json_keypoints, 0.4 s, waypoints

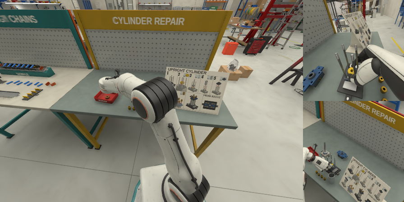R 673 131 74, 61 -21 -76, -32 -95 1, 16, tips 22 39 176, 22 90 178, 9 64 89, -14 61 79, -32 59 72. Base. Camera 23 145 589, 72 -11 -69, -16 -99 0
{"arm": {"points": [599.1, 156.4, 165.1, 678.3, 148.3, 73.5, 666.7, 113.9, 73.7], "thumb": [21.7, 39.2, 176.3], "index": [22.0, 89.8, 178.2], "middle": [9.4, 63.7, 88.9], "ring": [-14.5, 61.3, 79.3], "little": [-31.5, 59.4, 72.1]}, "base": [0.0, 0.0, 0.000]}

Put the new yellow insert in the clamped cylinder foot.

{"arm": {"points": [599.1, 155.2, 161.4, 675.5, 140.5, 69.4, 668.7, 120.3, 69.5], "thumb": [22.7, 46.1, 174.3], "index": [21.9, 82.8, 176.2], "middle": [9.3, 63.8, 89.0], "ring": [-14.6, 61.7, 78.9], "little": [-30.5, 59.5, 73.0]}}
